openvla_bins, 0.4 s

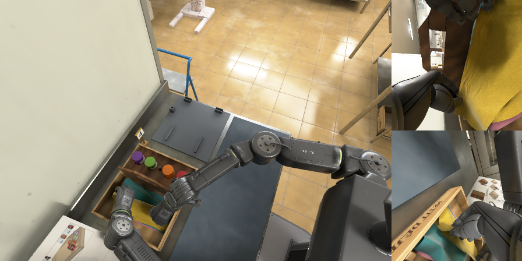R -128 305 754, -31 19 93, -47 82 -32, 0, tips 12 35 105, 16 45 106, 4 44 108, -11 38 103, -23 40 92. L -282 254 788, -56 13 82, -37 85 -39, 0, tips 14 -37 102, 17 -48 105, 4 -48 104, -10 -43 102, -24 -45 92. Base. Camera 857, -3 -52 -85

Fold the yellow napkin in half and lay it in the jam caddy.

129 127 130 131 128 127 0 128 128 128 128 128 128 128 128 128 128 128 128 128 128 128 129 128 130 129 129 128 0 128 128 128 128 128 128 128 128 128 128 128 128 128 128 128 128 128 128
